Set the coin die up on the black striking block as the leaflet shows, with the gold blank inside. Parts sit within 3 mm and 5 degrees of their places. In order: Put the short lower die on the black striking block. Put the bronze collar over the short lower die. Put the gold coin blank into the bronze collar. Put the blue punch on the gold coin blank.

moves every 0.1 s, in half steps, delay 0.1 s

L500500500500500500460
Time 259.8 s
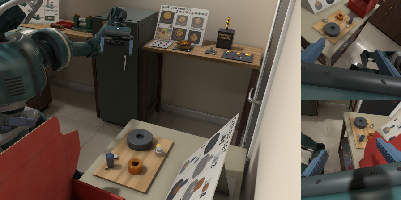C530 R413610402558551564581458460110e335641360 L467600520502556417401491491110e423622596

L506508487500498500460
L519518468502496499460
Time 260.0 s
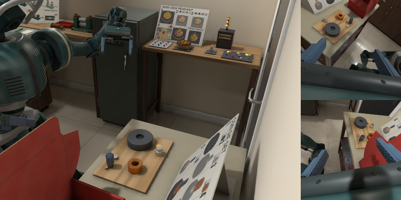C530 R413610402558551564581458460110e335641360 L467600520502556417401491491101e423622596

L530530447502494499465
L540540431502490499500
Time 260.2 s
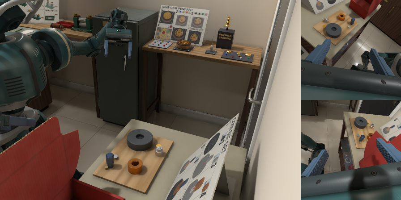C530 R413610402558551564581458460110e335641360 L470602515504557418401491489083e423621597

L544544424504486499500
L547546420504484499500
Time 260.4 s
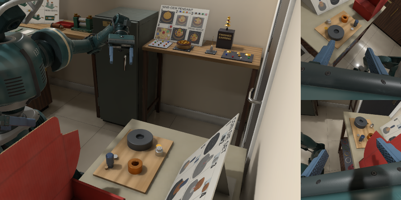C530 R413610402558551564581458460110e335641360 L474607507507558419401492485065e425617597

L547548420503484497500
L548548418503482497500
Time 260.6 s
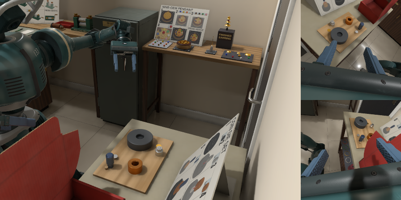C530 R413610402558551564581458460110e335641360 L479612499512559420402493479062e428610597

L548546418504482499500
L547546420504482499500e565382450
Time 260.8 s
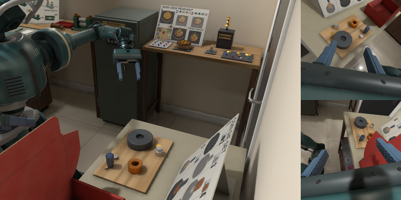C530 R413610402558551564581458460110e335641360 L485617490518561423404494473062e433599596

L547548422504480499500
L547550420504480499500
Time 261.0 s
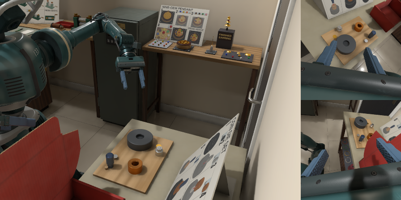C530 R413610402558551564581458460110e335641360 L490623482524562425406495466062e440585591

L549548420504482499500
L546548419504484499500e570438383
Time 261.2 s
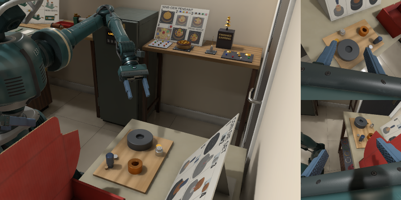C530 R413610402558551564581458460110e335641360 L495628473529563428409497459062e448573581

L544546419504486499500e567494401
L545546421504486499500
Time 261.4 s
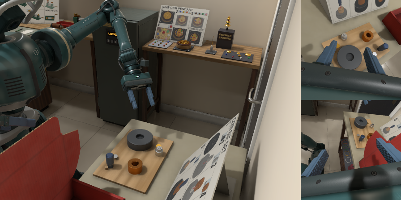C530 R413610402558551564581458460110e335641360 L500633464533565431411498455062e456566568

L545550423502486499500
L543554428499490498500
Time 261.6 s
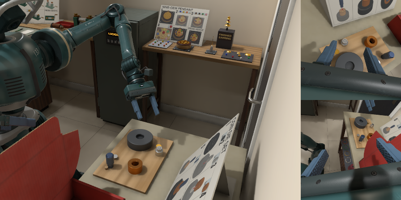C530 R413610402558551564581458460110e335641360 L505638456537566434413499451062e463568558

L534554444499494498500e536540433
L520550466e521516444
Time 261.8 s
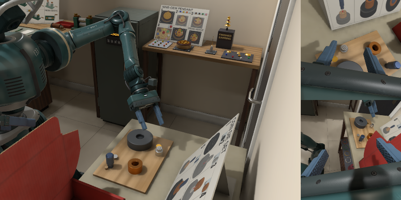C530 R413610402558551564581458460110e335641360 L509645449539566435415500448062e469573550

L509532484e509504465
L502514495e504502486
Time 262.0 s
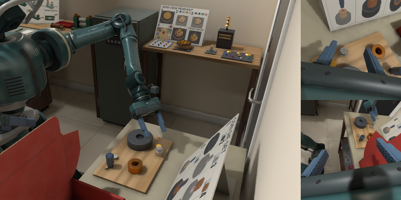C530 R413610402558551564581458460110e335641360 L511650446540566436415500448062e471575544

L502502499e501500497
hold
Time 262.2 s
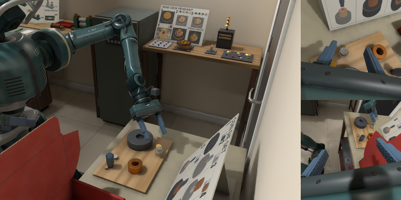C530 R413610402558551564581458460110e335641360 L511650445540565436415500447062e471575542

hold
L503500501
L508494510502498499500
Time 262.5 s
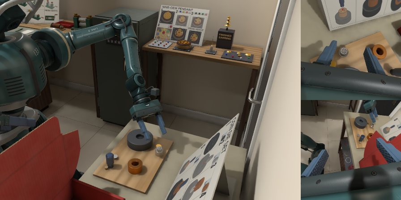C530 R413610402558551564581458460110e335641360 L511650445540565436415500447062e471575542

L519486525503494497500e493492517
L530478543504490494500e489488529
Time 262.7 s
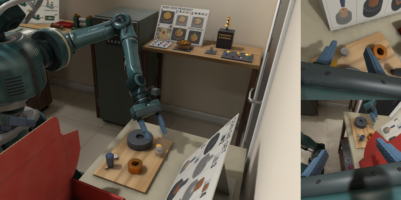C530 R413610402558551564581458460110e335641360 L512650446540565436415500447062e471574542

L537472559506488494500e483482537
L543462576507486491500e476476546
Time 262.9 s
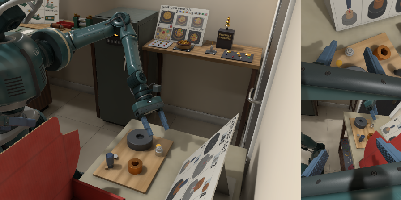C530 R413610402558551564581458460110e335641360 L515648451544566439417503444062e470573545

L546458592509482490500e471476557
L544454603510478492500e465478563
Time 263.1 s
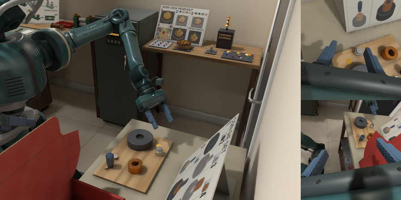C530 R413610402558551564581458460110e335641360 L520644459549566443420507440062e468571550

L536454610509478497500e458482569
L523456617508478499500e451488574
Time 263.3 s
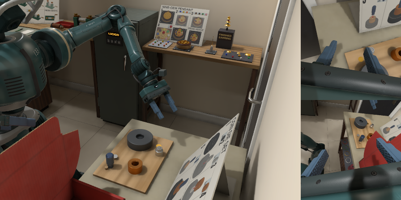C530 R413610402558551564581458460110e335641360 L524639470555566449426512434062e464568557

L511460617507480502500e446496578
L498468617504482505500
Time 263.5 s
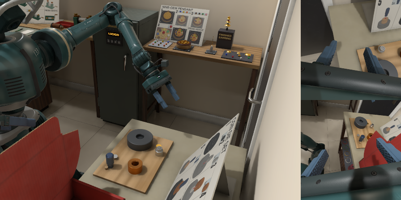C530 R413610402558551564581458460110e335641360 L527634483559567456431514429062e458567566

L487480610503486508500
L480496602501490508500
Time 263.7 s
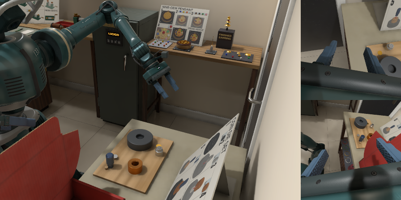C530 R413610402558551564581458460110e335641360 L527630495561569461436513424062e452568575

L474512585
L473526564497500503500
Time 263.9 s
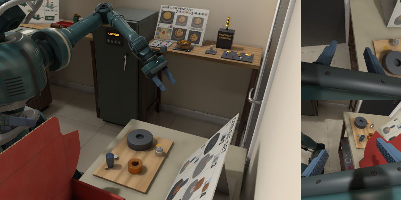C530 R413610402558551564581458460110e335641360 L524629507560571463439511422062e445573584

L471534544495504504500
L469536521494508502500
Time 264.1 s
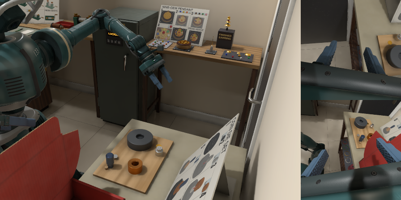C530 R413610402558551564581458460110e335641360 L521632514559571462439509422062e440583591

L466536499494512502500
L464532481492516501500e479586507
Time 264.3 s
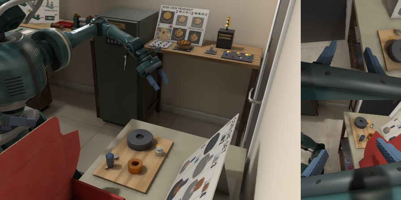C530 R413610402558551564581458460110e335641360 L517636516557571459436507423062e436593595

L465528466492518501500e489594498
L467520452491520499500e496588489
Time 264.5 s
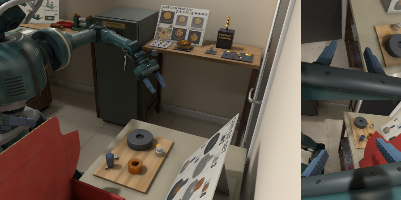C530 R413610402558551564581458460110e335641360 L513640515554570454432504427062e433602596

L467516448491520499500e499578484
L468510445490520497500e500570481
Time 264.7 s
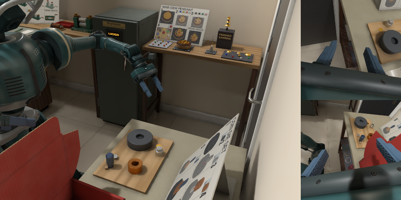C530 R413610402558551564581458460110e335641360 L510643509551568447426502432062e433612595

L472506448490518497500e503560478
L476502455492516496500e504548480
